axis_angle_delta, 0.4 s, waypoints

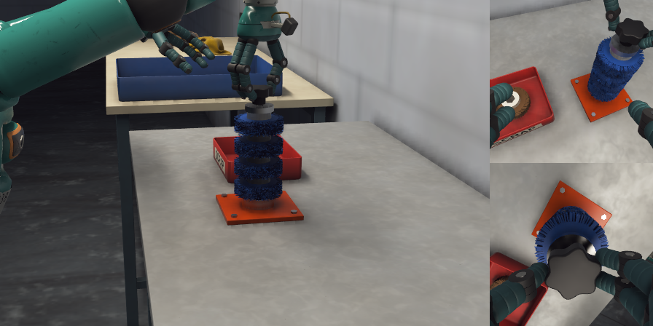R 594 -101 229, -1 0 -100, -88 -48 1, 40, tips 0 -29 145, 12 29 146, -12 27 146. L 512 54 258, 66 -39 -65, -51 -86 0, 104, tips 0 61 146, 12 -60 147, -12 -60 147. Base. Camera 222 -1274 464, 27 92 -29, 96 -28 0

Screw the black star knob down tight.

right position: 0.1 -0.1 -0.1; rotation: -0.01 -0.01 -1.00 51.1; gripper: 2.5; thumb: 0.0 1.4 -0.4; index: 0.0 -1.0 -0.2; middle: 0.0 -1.1 -0.2
left position: 0.1 0.0 0.0; rotation: 0.18 0.19 0.96 0.2; gripper: 10.4; thumb: 0.0 0.0 0.0; index: 0.0 0.0 0.0; middle: 0.0 0.0 0.0
base: 0.0 0.0 0.0
